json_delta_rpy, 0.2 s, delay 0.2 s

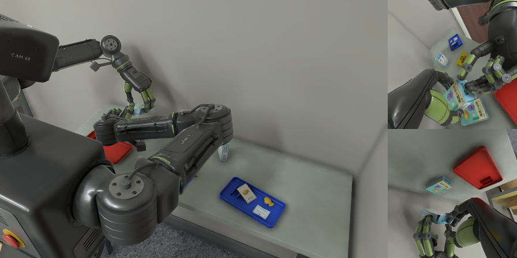R 473 91 160, 98 14 11, 2 53 -85, 12, tips 15 33 124, 24 60 125, 6 60 126, -10 40 66, -22 39 59. L 527 90 138, -5 -5 -100, 8 100 -6, 51, tips 16 -14 124, 24 -80 125, 7 -80 125, -10 -43 56, -22 -42 51. Base. Camera -190 -440 773, 70 31 -65, 42 -91 1

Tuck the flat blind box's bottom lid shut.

{"right": {"position": {"x": 3.0, "y": -0.3, "z": -7.7}, "rotation": {"roll": -0.3, "pitch": -3.4, "yaw": 2.3}}, "left": {"grip": 0.38}}
